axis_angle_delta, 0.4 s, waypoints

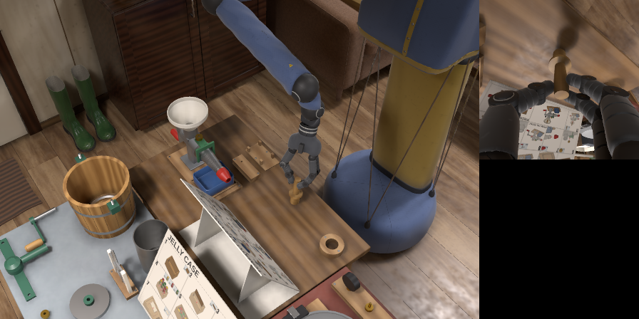R 689 60 119, 39 18 -91, -41 91 1, 14, tips 0 -19 175, 15 20 178, -15 17 177. Base. Camera 1585 859 1621, -41 -51 -76, -75 66 -3

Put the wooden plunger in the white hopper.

position: 1.6 -4.2 5.8; rotation: 0.03 -0.02 -1.00 4.2; gripper: 0.0; thumb: 0.0 1.5 -0.6; index: 0.0 -1.2 -0.4; middle: 0.0 -1.2 -0.5
base: 0.0 0.0 0.0
